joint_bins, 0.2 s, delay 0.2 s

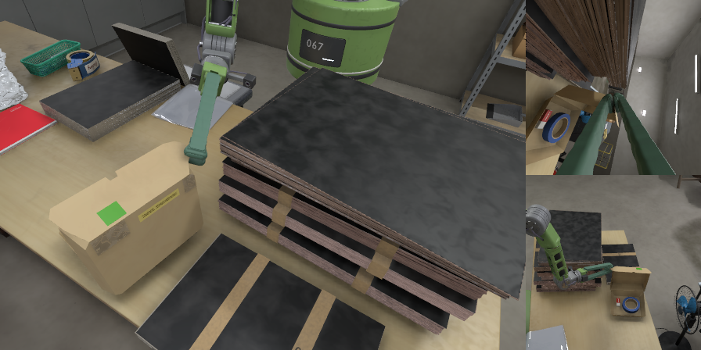R joints 17 63 108 -45 -71 79, 814 -7 236, 87 43 -23, 6 36 93, 1. Torso joints 103. Camera 1159 319 641, -63 -33 -71, -50 87 4

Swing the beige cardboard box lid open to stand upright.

128 128 128 128 128 128 21 128
